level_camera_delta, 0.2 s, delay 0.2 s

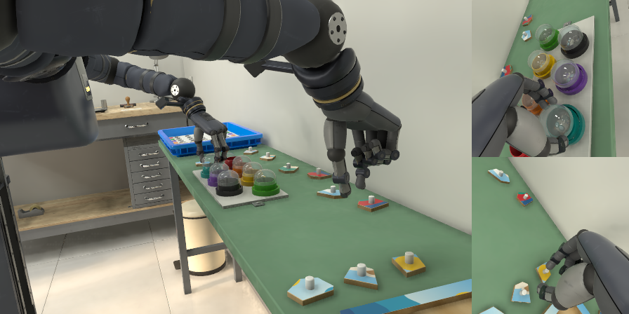R 148 164 505, 0 100 0, 74 0 67, 12, tips 15 28 124, 15 66 125, 7 44 74, -10 41 66, -21 39 60. L -90 244 1070, 0 100 0, -77 0 64, 47, tips 16 -14 124, 24 -75 125, 7 -75 125, -10 -43 56, -22 -42 51. Base. Camera 301, -2 22 97, 100 8 0

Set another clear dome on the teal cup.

R500500500500500500501t500500500i500500500m500500500r500500500l500500500 L500501500500500500507t500504500i500496500m500496500r500500500l500500500 B500500500
